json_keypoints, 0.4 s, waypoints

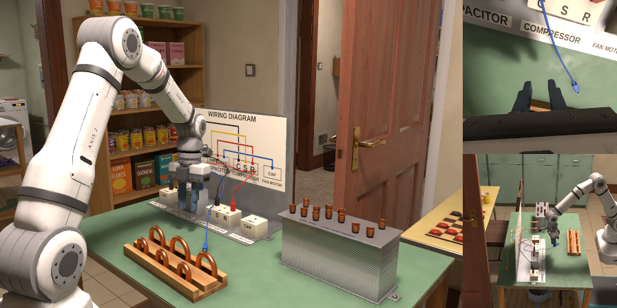R 515 205 906, -11 -4 -99, 35 -94 0, 26. Base. Camera -118 -631 1296, 67 70 -23, 72 -69 -1
{"arm": {"points": [528.8, 210.2, 1025.6, 507.0, 226.7, 906.5, 523.3, 183.4, 906.5]}, "base": [0.0, 0.0, 0.000]}

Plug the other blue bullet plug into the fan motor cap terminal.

{"arm": {"points": [544.2, 167.8, 1001.3, 482.9, 152.6, 896.7, 509.5, 114.8, 896.8]}, "base": [-0.1, 0.0, 0.000]}
